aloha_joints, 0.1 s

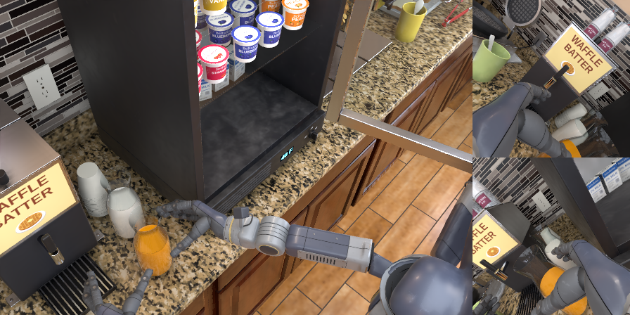R joints -82 62 78 56 -66 -6 86, 566 306 170, 42 87 -27, 90 -44 0, 96, tips 15 -12 123, 21 106 124, 4 106 125, -13 107 122, -28 104 102. L joints 80 27 -43 83 86 -46 20, 553 450 178, 74 -66 -14, -67 -74 0, 96, tips 15 12 123, 21 -106 124, 4 -106 125, -13 -107 122, -28 -104 102. Torso joints 658. Camera 118 587 1051, 43 -48 -77, -73 -69 2
[1.405, 0.470, -0.743, 1.451, 1.492, -0.797, 0.355, 1.00, 0.015, 0.012, 0.123, 0.021, -0.106, 0.124, 0.004, -0.106, 0.125, -0.013, -0.107, 0.122, -0.028, -0.104, 0.102, -1.428, 1.078, 1.370, 0.984, -1.144, -0.099, 1.494, 1.00, 0.015, -0.012, 0.123, 0.021, 0.106, 0.124, 0.004, 0.106, 0.125, -0.013, 0.107, 0.122, -0.028, 0.104, 0.102, 0.658]

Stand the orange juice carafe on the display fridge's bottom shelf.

[1.405, 0.469, -0.743, 1.451, 1.493, -0.798, 0.354, 1.00, 0.015, 0.012, 0.123, 0.021, -0.106, 0.124, 0.004, -0.106, 0.125, -0.013, -0.107, 0.122, -0.028, -0.104, 0.102, -1.327, 1.056, 1.310, 0.859, -1.105, -0.064, 1.489, 1.00, 0.015, -0.012, 0.123, 0.021, 0.106, 0.124, 0.004, 0.106, 0.125, -0.013, 0.107, 0.122, -0.028, 0.104, 0.102, 0.658]
